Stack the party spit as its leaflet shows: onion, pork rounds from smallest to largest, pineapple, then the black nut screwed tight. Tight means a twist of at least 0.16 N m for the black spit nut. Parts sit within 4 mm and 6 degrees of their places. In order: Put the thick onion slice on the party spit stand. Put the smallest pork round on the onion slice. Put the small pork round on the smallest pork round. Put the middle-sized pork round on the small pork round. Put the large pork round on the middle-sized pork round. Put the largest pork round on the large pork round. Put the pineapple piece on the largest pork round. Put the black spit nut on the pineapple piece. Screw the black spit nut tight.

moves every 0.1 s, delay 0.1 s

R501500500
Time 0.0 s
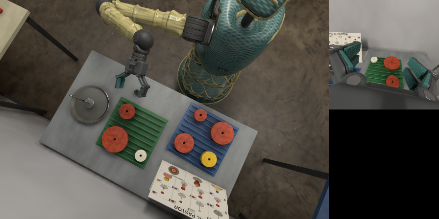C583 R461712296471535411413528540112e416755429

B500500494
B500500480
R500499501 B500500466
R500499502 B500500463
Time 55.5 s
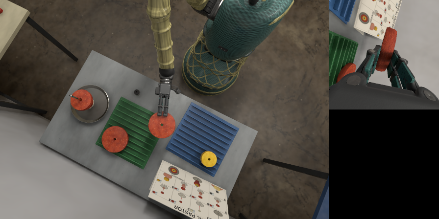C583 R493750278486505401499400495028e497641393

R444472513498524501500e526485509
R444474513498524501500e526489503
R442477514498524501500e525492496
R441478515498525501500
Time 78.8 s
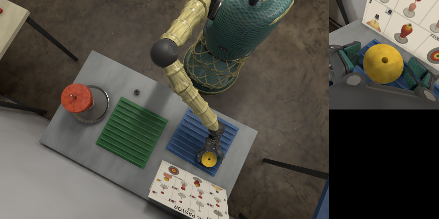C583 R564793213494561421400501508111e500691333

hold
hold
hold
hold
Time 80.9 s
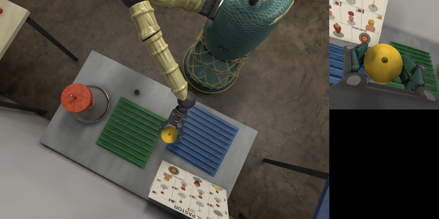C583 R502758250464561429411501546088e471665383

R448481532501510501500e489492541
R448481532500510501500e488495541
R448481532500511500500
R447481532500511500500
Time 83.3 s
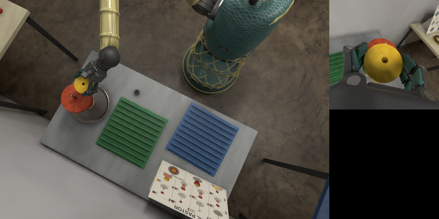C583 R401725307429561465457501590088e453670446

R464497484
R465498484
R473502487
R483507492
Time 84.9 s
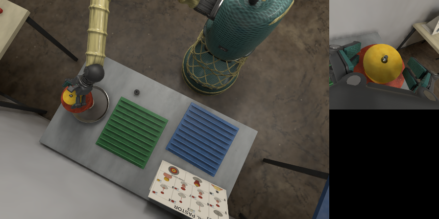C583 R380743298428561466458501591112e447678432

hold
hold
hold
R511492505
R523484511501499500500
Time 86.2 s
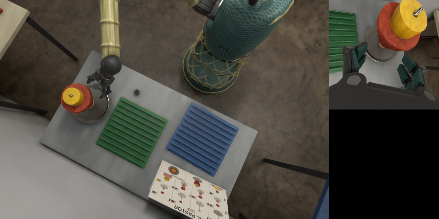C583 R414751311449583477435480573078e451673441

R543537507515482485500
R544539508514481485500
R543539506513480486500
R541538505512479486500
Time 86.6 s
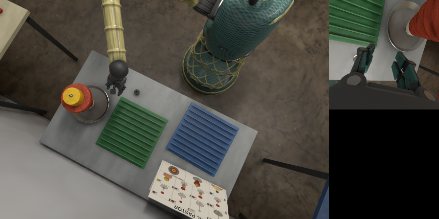C583 R433767314473595487414482548056e447678438

R539539505510479486500
R534535505508481488500
R526527504506485490500
R518518502503490493500
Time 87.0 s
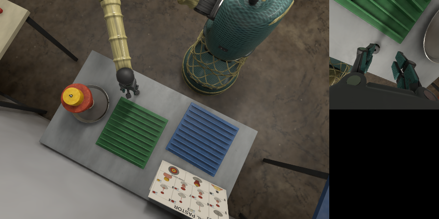C583 R449783317493600497402494518056e443685432

R510510501501495496500
hold
hold
hold
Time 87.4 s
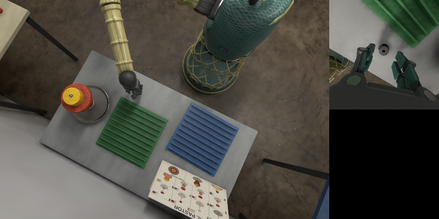C583 R454788317500600499400500508056e441688430

R502510499501500499500
R503520499
R503524499
R502521500
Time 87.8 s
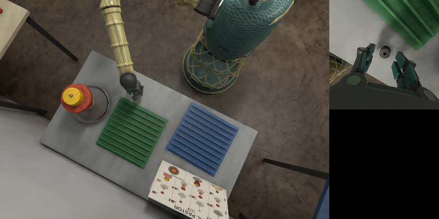C583 R455794317501600500400501508056e440689428

R502517500
R501512500
R500507500
R500504500500500499460
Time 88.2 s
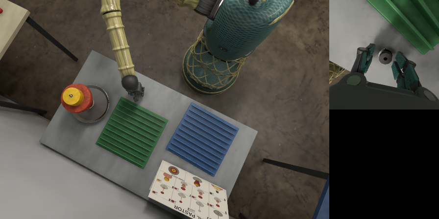C583 R455801317501600500400501508056e439692425

R501502500500500499460
R501501500500500500460
R501500500500500501460
R500500500500500500490
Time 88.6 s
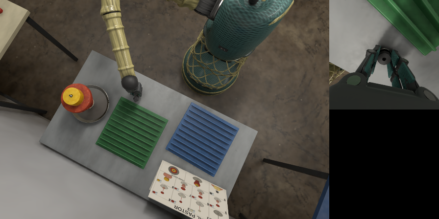C583 R455802317501600500400501508030e439692425

R500500499500500500490
R500500500500500500490
R501500500
hold
hold
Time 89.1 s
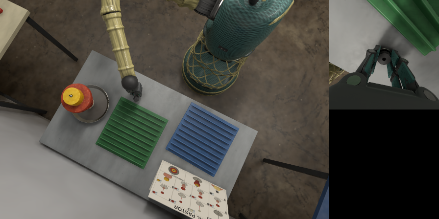C583 R455802317501600500400501508030e439692424

R500485500500499500500
R498470499500497500500
R491458496500490500500
R483456494500482500500
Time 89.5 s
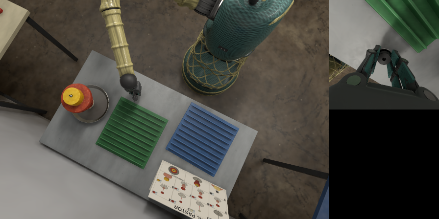C583 R454793316501600500400501504030e440691427

R475461491500475500500
R470468489500470500500
R468469488500468500500
R468468488500468500500
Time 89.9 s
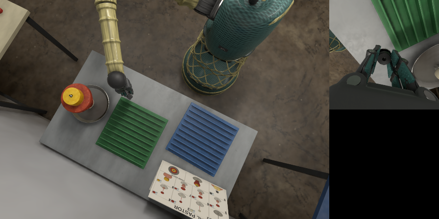C583 R443777312502600500406502465030e440690430

R468466488500468501500
R468464487500468501500
R469462487500470500500
R469460487499470500500
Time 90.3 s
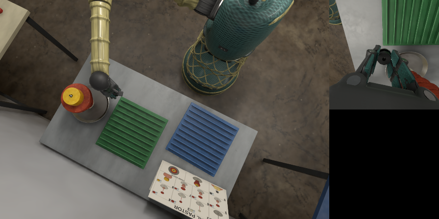C583 R428762307502600501433502425030e439691427

R469458486499470501500
R469457486500471501500
R469456485500471501500
R468458485499470501500
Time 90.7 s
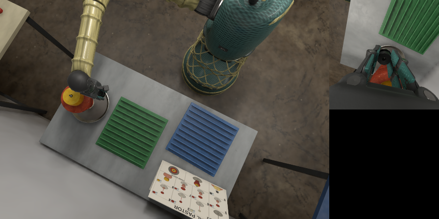C583 R414743301502600501472501404030e441690420

R466462487499470501500
R463466488500469501500
R461474489500468501500
R460483490500468501500
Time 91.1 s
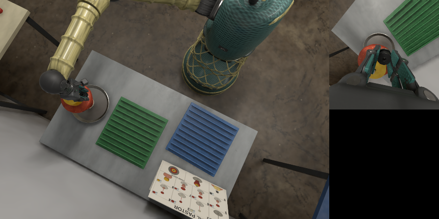C583 R399727296503600500519500402030e443689408

R459493493500470501500
R460502496500472502500
R468507498499479502500
R479507499500486501500
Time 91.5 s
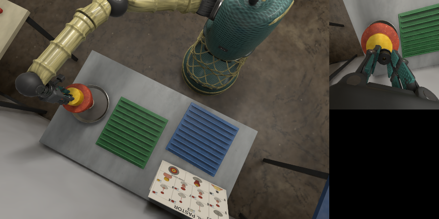C583 R381725294502600500559499419030e446694392

R490504500500493501500
R498501499
hold
hold
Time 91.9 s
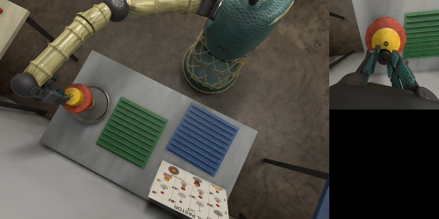C583 R377727294502600500566499425030e446697388

hold
hold
R506501505500500501500
R512503510
R512504512
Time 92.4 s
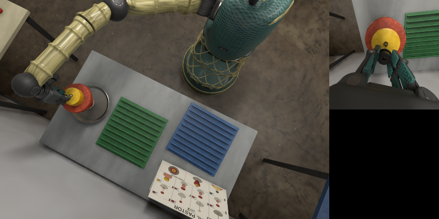C583 R378728294501600500566500425030e445696390

R509505509
R505507504500500500500
R502506502
R501503501
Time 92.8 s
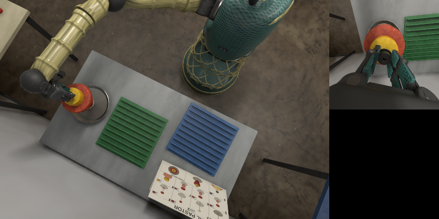C583 R382730298500600500566500425030e442695400

hold
hold
hold
R501501500
R501504500
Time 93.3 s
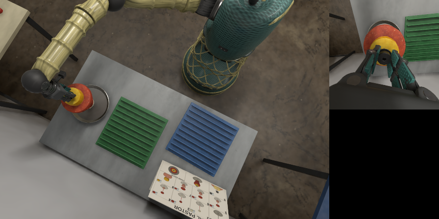C583 R381731298500600500566500425030e442696400

R501504500
R501503500500503500500
R501501500500522500500
R502500500500542500500
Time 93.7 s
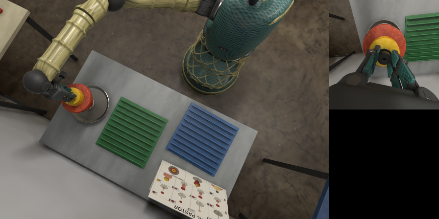C583 R381733298500600500564500423030e442696401

R502500500500550500500
R502500500500551500500
R502500500500553500500
R502500500500552500500
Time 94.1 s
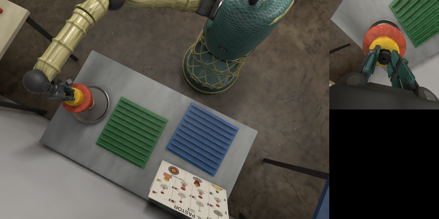C583 R381733298500600500500500400030e443695401

R502501499500552500500e505492499
R502501499500553500500
R502501499500553500500
R502501499500552500500
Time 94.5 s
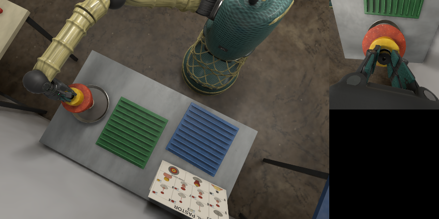C583 R382733298500600500429500430030e444692400

R502501499500552500500
R502501498500552500500
R502501498500553500500
R502501498500552500500
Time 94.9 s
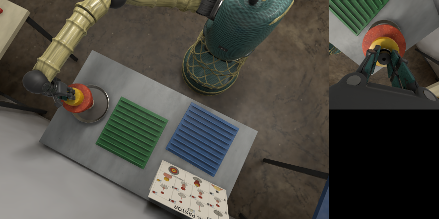C583 R382733298500600500400500501030e446689399

R501501498500552500500e507491497
R501501498500553500500
R501501498500552500500
R501501498500552500500
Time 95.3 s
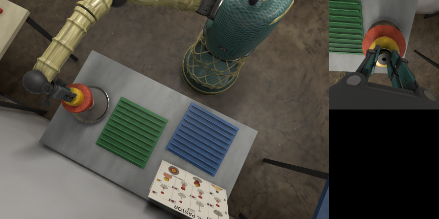C583 R382733298500600500431500572030e448686398

R500501498500553500500
R500501498500552500500
R500501499500552501500
R500501499500553500500e509490494
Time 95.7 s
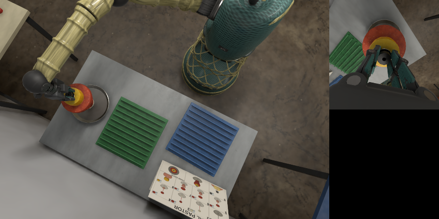C583 R382733298501600500502500600030e450683397

R500501499501553500500
R500501499501552500500
R500501499501552500500
R500501500501552500500
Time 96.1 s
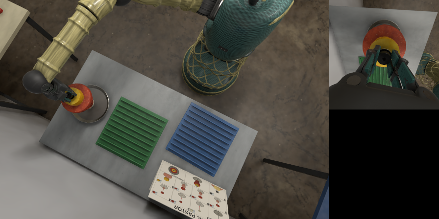C583 R382733298500600499573500568030e454679394

R500501500501553500500
R500501500501549500500
R500501500500534500500
R500501500500517500516
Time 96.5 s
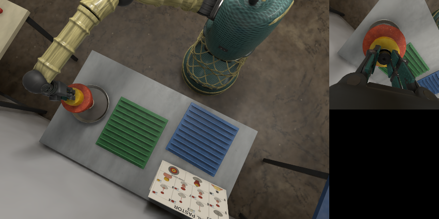C583 R382733298500600499600500498029e457676392

R500501500501508500500
hold
hold
hold
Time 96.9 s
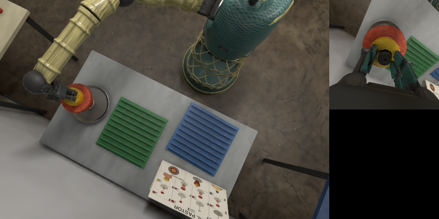C583 R381733298500600500598500481046e458675391

hold
hold
R501500500500478500500
R502499500500455500500
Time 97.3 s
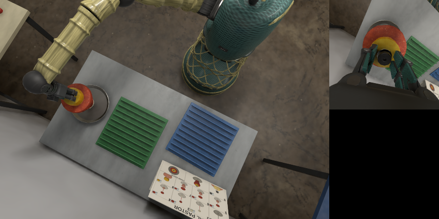C583 R381733298500600500599500485046e458675391

R501499500499447500500e493505507
R501499499499447500500
R502499499500447500500
R501499500500447500500
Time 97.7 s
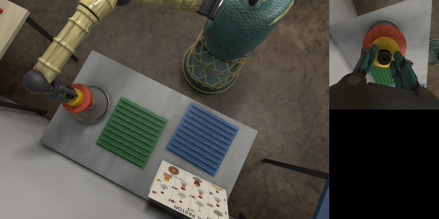C583 R382733298500600500580500560046e455678394

R500500500500448500500
R501500500500447500500
R501499499500447500500
R501499500500447500500
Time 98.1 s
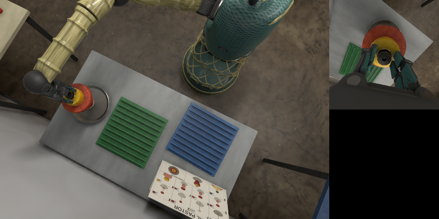C583 R382733298500600500512500599046e451682396

R501499500500447500500
R501499500500447500500e495505503
R501499500500447500500
R501499500500448500500
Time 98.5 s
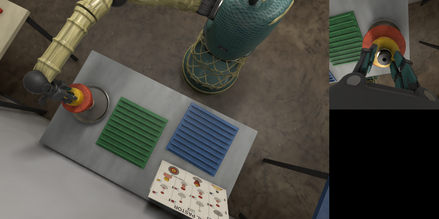C583 R382733298500600500436500577046e449685398

R500500500500448500500
R500500500500448500500
R501499499500449499500
R502498500500449500500
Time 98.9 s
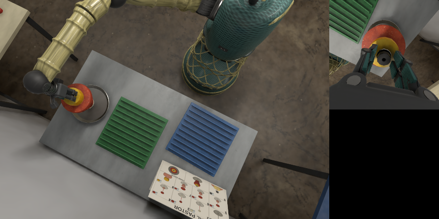C583 R381733298500600500400500509046e446688399

R501500500500450500500
R501500500500450500500
R501499499500450500500
R501498500500449500500e498503499
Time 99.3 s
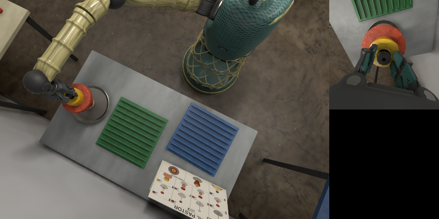C583 R382733298500600500422500437046e444692400

R500499500500450500500
R501499500500449500500
R501500500500450500500
R501499500500458500460
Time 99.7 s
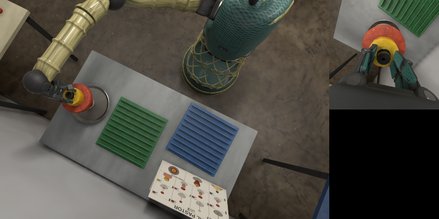C583 R382733298500600500488500401046e443694400

R501499500500478500460
R501499499500494500460
R501500499500500500490
R501500499500501500490
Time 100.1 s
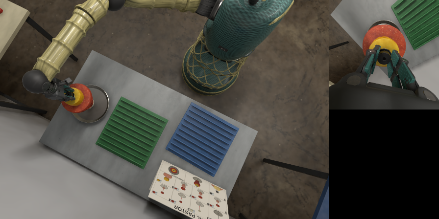C583 R382733298501600500517499401030e442695400

R501500499500500501490
hold
hold
hold
R501500499500523500500e504492497
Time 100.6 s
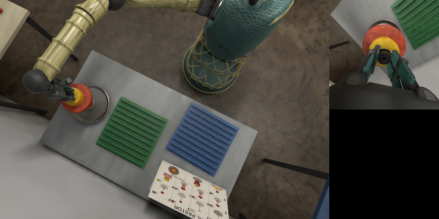C583 R382733298500600499517499401030e442695401

R501500499500545500500
R501500499500552500500
R501500499500552500500
R501500499500552500500
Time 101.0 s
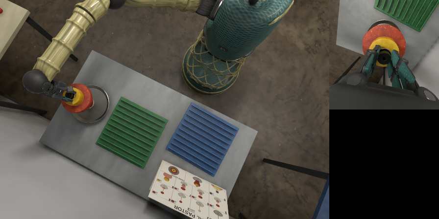C583 R382733298500600500456500410030e444692400

R501500499500552500500
R501500499500552500500e506491497
R501500499500552500500
R501500499500553500500
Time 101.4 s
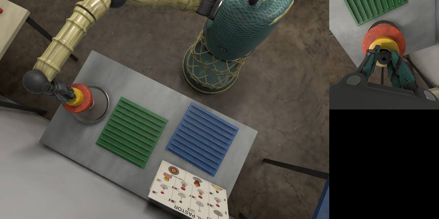C583 R382733298500600500405500467030e446689399

R501500499500553500500
R501500499500552500500
R501500499500552500500
R501500499500552500500
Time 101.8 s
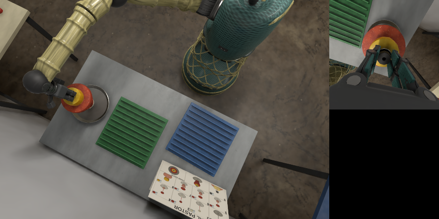C583 R382733298500600500411500546030e448686398

R501500499500552500500e507490496
R501500499500553500500
R501500499500552500500
R501500499500551500500
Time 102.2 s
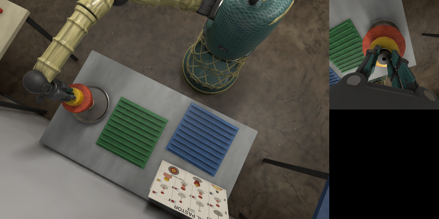C583 R382733298500600500470500595030e451682397

R501500500500552500500
R501501500500553500500
R501501499500552500500e509491493
R501501499500552500500
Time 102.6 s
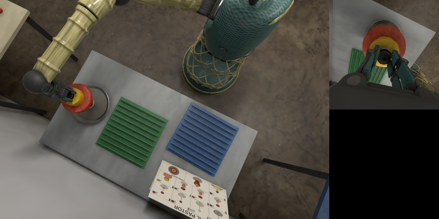C583 R382733298500600500547500588030e453679395

R501501499500553500500
R501501500500555500500
R501501500500555500500
R501501500501552500500
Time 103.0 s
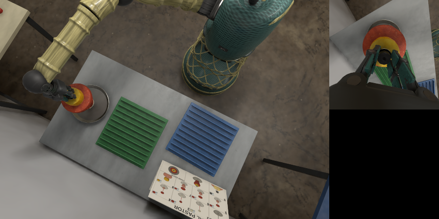C583 R382733298500600499596500526030e457676392

R501501500501535500500
R501501499500517500515
R501501499500507500500
R501500500501503500500
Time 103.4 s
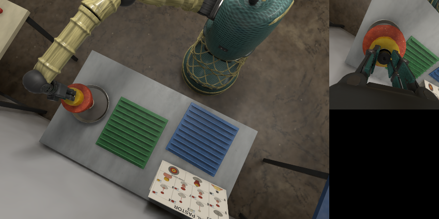C583 R382733298500600499598500481039e460673390

hold
hold
hold
R500500500
hold
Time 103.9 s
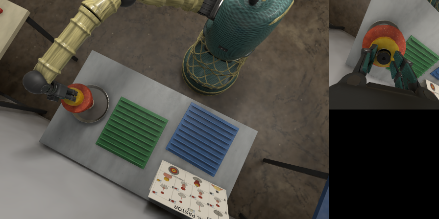C583 R382733298500600500598500480045e460673390

hold
R501499500499478500500
R501499500499455500500
R501500500500448500500
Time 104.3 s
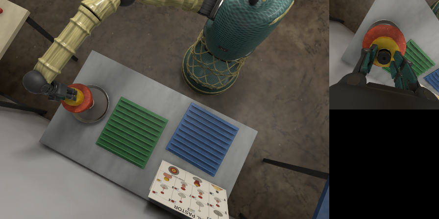C583 R382733298500600499600500503045e459674391

R500500499500448500500
R501499499500446500500
R501499500500446500500
R501499500500448500500
